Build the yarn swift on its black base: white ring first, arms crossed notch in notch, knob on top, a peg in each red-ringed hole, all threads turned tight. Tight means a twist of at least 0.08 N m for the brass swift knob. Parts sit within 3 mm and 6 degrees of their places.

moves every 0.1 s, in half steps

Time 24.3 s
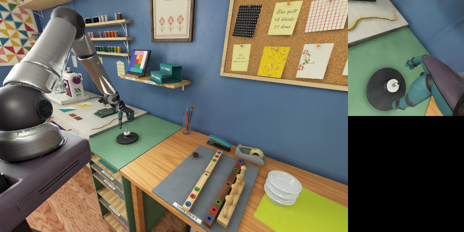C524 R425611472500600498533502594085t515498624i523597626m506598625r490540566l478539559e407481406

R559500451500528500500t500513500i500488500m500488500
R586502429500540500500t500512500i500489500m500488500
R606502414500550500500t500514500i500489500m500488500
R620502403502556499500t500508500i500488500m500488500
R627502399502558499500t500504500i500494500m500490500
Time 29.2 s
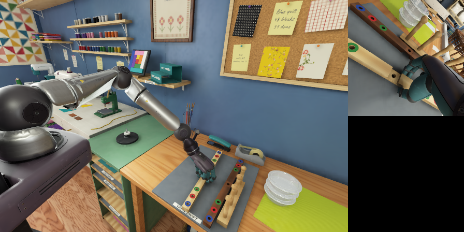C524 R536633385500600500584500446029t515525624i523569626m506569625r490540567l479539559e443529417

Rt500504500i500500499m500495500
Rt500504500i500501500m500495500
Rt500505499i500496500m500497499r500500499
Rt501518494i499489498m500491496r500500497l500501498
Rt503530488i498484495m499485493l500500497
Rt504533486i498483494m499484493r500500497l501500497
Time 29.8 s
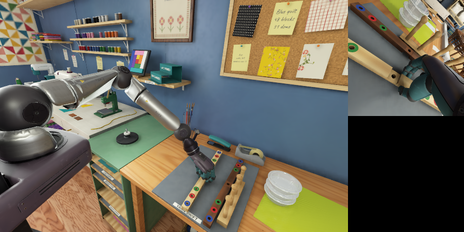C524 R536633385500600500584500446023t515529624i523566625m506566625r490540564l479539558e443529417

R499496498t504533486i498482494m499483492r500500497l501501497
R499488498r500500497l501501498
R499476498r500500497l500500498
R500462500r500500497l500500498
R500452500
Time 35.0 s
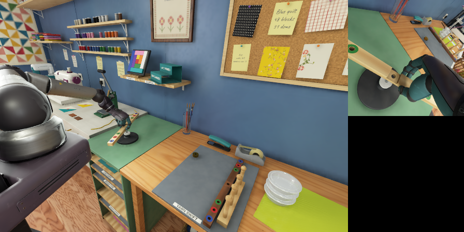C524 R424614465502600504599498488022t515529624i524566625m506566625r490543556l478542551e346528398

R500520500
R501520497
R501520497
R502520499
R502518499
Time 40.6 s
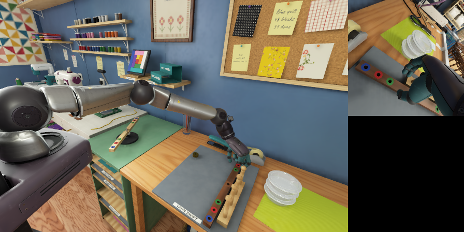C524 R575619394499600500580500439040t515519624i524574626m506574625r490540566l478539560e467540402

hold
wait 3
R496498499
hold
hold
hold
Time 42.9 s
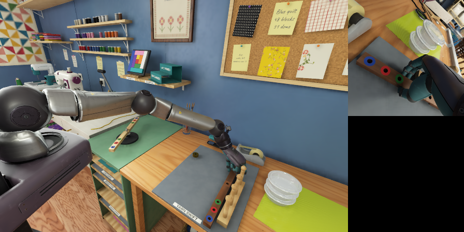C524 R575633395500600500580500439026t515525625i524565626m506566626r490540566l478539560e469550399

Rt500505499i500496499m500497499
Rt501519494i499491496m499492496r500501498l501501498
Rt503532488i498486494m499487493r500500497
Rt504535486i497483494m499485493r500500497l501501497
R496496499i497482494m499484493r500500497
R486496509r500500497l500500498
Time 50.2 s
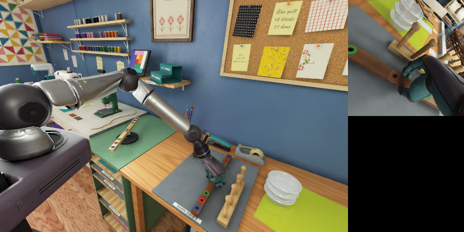C524 R546631377500600500582500442022t515527624i524564626m506564625r490540559l479539554e452530413

R500448500r500501498l500501498
R497450499
R497464499
Rr499501499l500501499
R499492498
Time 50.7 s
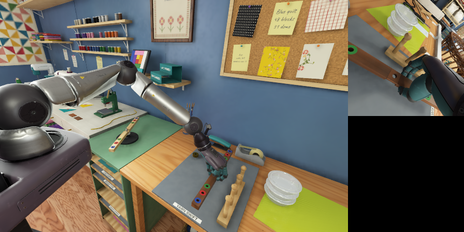C524 R546622377500600500582500443022t515527624i524564626m506564625r490541557l479541552e450523413

hold
Rr500501499l500501499
hold
R496488501502498499500
R489470506504494499500
R471454520507486496500
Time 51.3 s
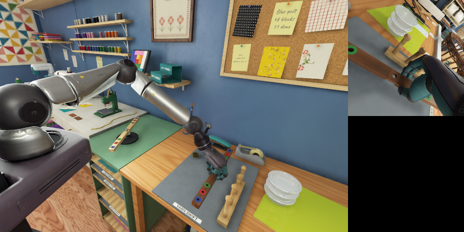C524 R546621378500600501582500443022t515527624i524564626m506564625r490542556l478542551e450521413

R446448541507474496500
R422456562508460497500
R404468578504450499500
R394480588502446499500
R389486592500442500500
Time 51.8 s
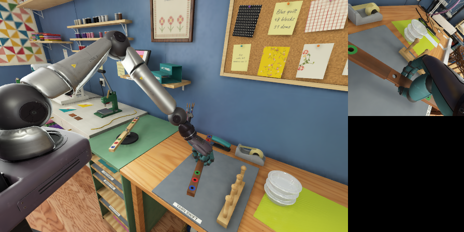C524 R530613390501600505595501468022t515527624i524564626m506564625r490542556l478542551e445495406

R388490594500442500500
R388490594502440499500
R387490597503442501500
R389490596503442501500
R389492596503442501500
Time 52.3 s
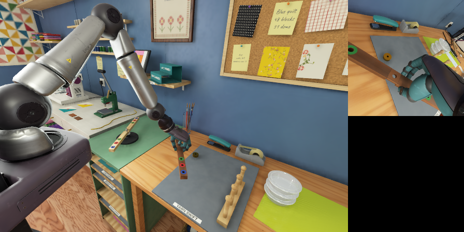C524 R509611408499600505600500506022t515527624i524564626m506564625r490542556l478542551e444479396

R388494594503442501500
R387494592501442502500
R388492594500442500500
R387492592500440500500
R388492594503442501500
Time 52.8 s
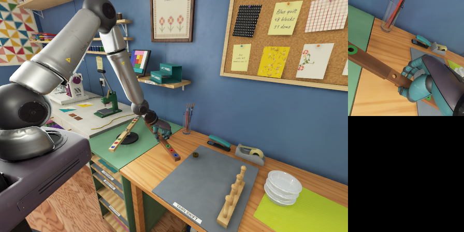C524 R483610431497600504586501551022t515527624i524564626m506564625r490542556l478542551e440475394

R389492592503442501500
R390492594503442501500
R387494592500442500500
R387494592500442500500
R388494594501442502500
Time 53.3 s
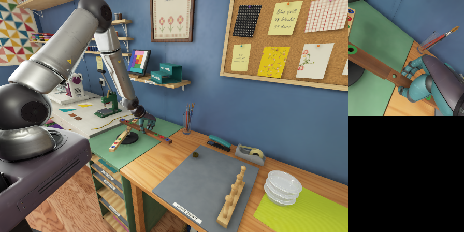C524 R462609449496600502561501580022t515527624i524564626m506564625r490542556l478542551e436475396

R390492594503442501500
R394494588503444501500
R403500581503448501500
R419508567501458502500
R441516549500468500500
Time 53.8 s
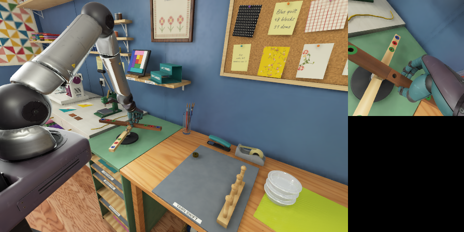C524 R437609469495600500521501598022t515527624i524564626m506564625r490542556l478542551e436480400

R461518530500480500500
R480512515
R493504504
Rt504535485m499484493r500501500
hold
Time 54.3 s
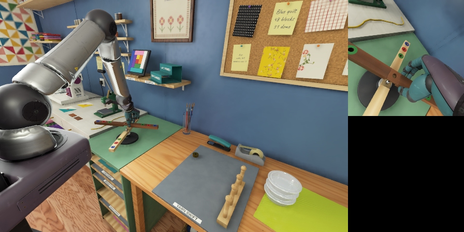C524 R432612473495600500512501599022t515527624i524564626m506564625r490542556l478542551e436483403

hold
R503510495501498502500
R503520491
R503526491
R503524495503500501500
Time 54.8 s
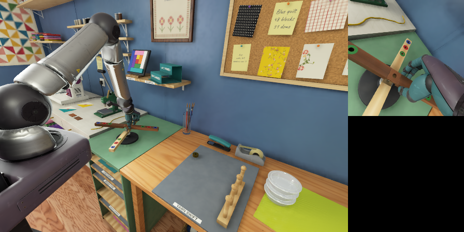C524 R433615472494600500511501599022t515527624i524564626m505564625r490543556l478542551e439485403

R501522497
R501520497
R501520497
R499520498
R499520498
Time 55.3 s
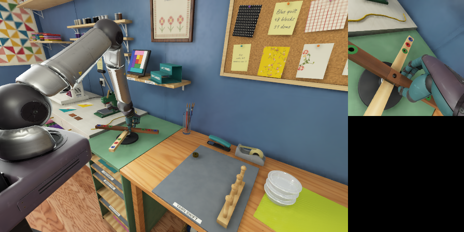C524 R433620472494600501512500599022t515527624i524564626m505564625r490543556l478542551e441489405

R499518498
hold
R501506497
hold
hold
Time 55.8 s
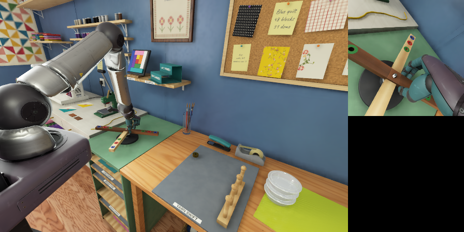C524 R433622472494600501512500599022t515527624i524564626m505564625r490543556l478542551e441491406

hold
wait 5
R503504497
R501508497t503527490i498485495m500488495
R501508497t501509498i499495499m500496499
Rt500499500i500501500m500501500
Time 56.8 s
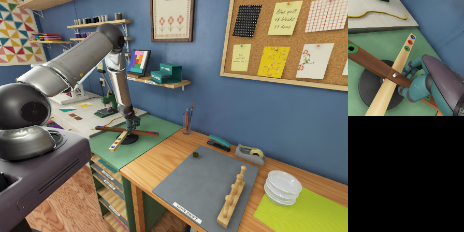C524 R433624472494600501512500599023t516527624i524564626m506564625r490543556l478542551e441492407

R502502499t500497500i500503500m500503500
Rt500496500i500505500m500505500
R501500497t499493500i500510500m500509500r500498504l500498504
Rt499495500i500507500m500507500r500499504l500499503
Rt500498500r500498507l501498505
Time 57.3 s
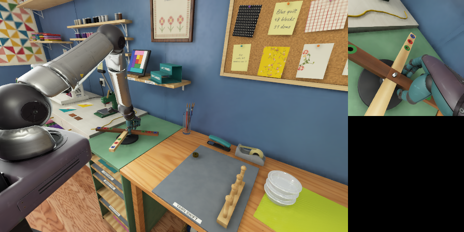C524 R433624472494600501512500599040t515519624i524574626m506574626r490541559l478541553e442493407

R499498498i500500499m501500500l501500503
Rr500499505l500500503
R499494498r500500502l500500502
R499476498r500500502
R499454498l500500501
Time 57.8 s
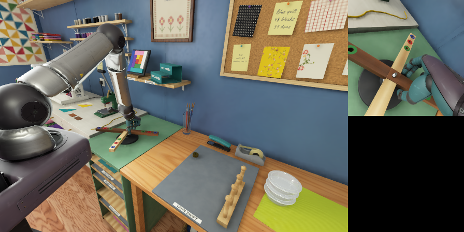C524 R433623472494600501512500599040t515519624i524574625m507574626r490540565l478540558e441492406

R499446498499500496500l500500501
R503452497499500492500t500496500i500504501m500505500
R520466489499500492500
R542478480499500492500l501499501
R576488462
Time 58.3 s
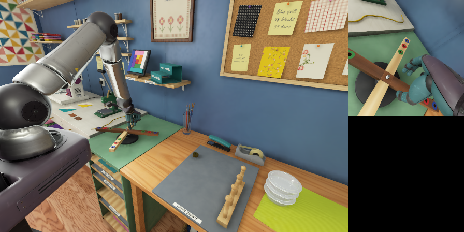C524 R436614471498600501512500599047t515516624i524578626m507578626r490540566l478540559e438484403

R604492451
R624494442
R635498436500502500500
R638500433
R640500434
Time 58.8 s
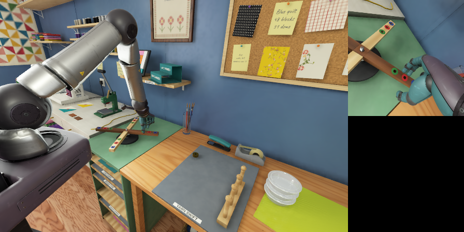C524 R461614460499600500512500599048t515516624i524578626m507579626r490540566l479539560e460485389

R640498434500502500500
R640498434
R640498432
R640500432500502500500
R640500432
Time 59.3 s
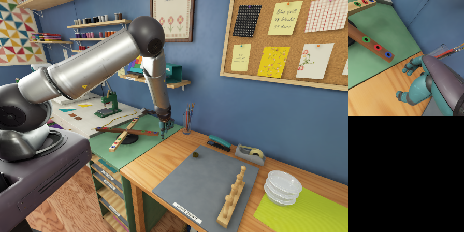C524 R487614448499600500513500599048t515516624i524578626m507579626r490540566l479539560e482494363

R640500434
R640500434502502499500
R638500433e535572404
R627506437e525568424
R612514444500502500500e520568445
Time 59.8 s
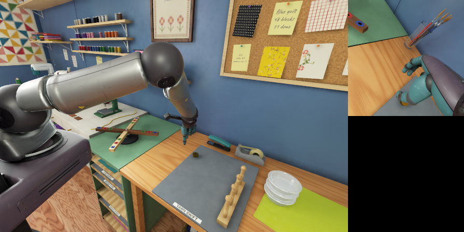C524 R520614433499600500514500599048t515516624i524578626m507579626r490540566l479539560e492509340

R584528460e516566465
R556536473e513560483
R528530484
hold
hold
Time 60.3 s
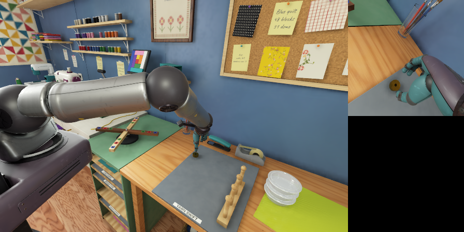C524 R532620427499600500515500599048t515516624i524578626m507579626r490540566l479539560e495520335

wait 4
R496496499
hold
hold
R496498499
hold
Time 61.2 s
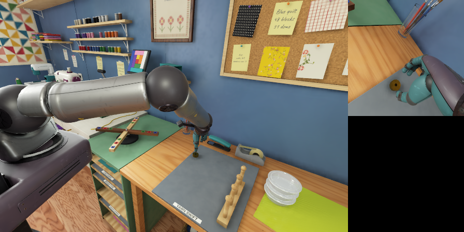C524 R532620427499600500515500599048t515516624i524578626m507579626r490540566l479539560e495519335

hold
hold
R499518498499500498500
R499536498
R499554498
R500556500499502498500
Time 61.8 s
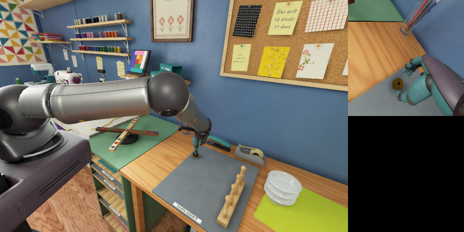C524 R532626427500600500515500599048t515516624i524578626m507579626r490540566l479539560e495523336

R497550499
R497538499
R499522498
hold
R497502499
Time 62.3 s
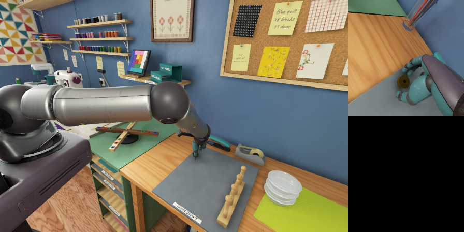C524 R532633427500600499516500599048t515516624i524578626m507579626r490540566l479539560e496528338

Rt500506500i499494500m500494500
hold
Rt500506500i500493500m500494500
Rt500504500i500493500m500494500
Rt500504500i500493500m500494500
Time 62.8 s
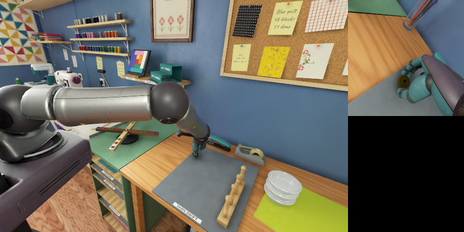C524 R532633427500600499516500599031t515523624i524568626m507570626r490540566l479539560e496528338

Rt500504500i500493500m500494500
Rt500504500i500492500m500494500
Rt500504499i500496499m500498499
Rt501511498i499495498m500496498r500500498l500500498
Rt502518495i499493497m499494497r500500497
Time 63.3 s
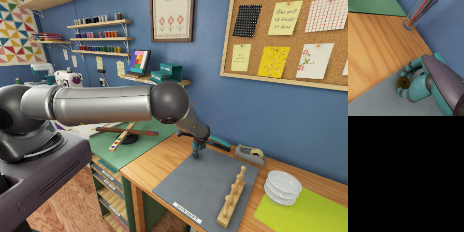C524 R532633427500600499516500599026t515524625i524564626m507566625r490540565l479539558e496528338

Rt502519495i499492497m499493497r500500497l501500497
R497490499t502519495i498490497m499491497r500500497
R497480499r500500497l501501497
R497466499r500500497
R497456499r500500497l500500498
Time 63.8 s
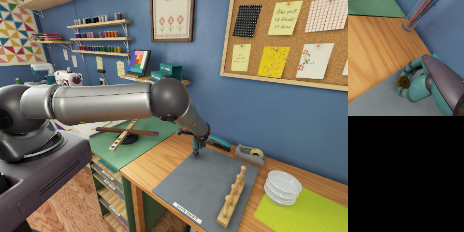C524 R532630427500600499516500599024t515525624i524564626m506566625r490540560l479540554e496526338

R499446498t501518495r500500497l500500498
R499444498
R497460499
R497478499r499501498l500501499
hold
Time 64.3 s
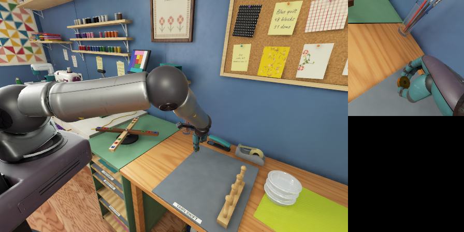C524 R532622427500600500516500599024t515525624i524564626m506566625r490540557l479540552e495519336

hold
Rr500502499l500501499
hold
R486496503500492500500
R466494505502480499500
R440490509502462499500
R415488516502446499500
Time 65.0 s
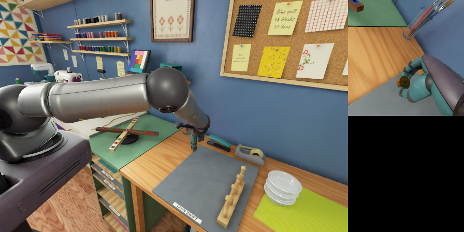C524 R527621428500600500506500600024t515525624i524564626m506566625r490542556l478542551e495520335

R397486520500434500500
R385486521500428500500e504528499
R382484525500426500500e503526509
R382482525500424500500
R382484527500424500500
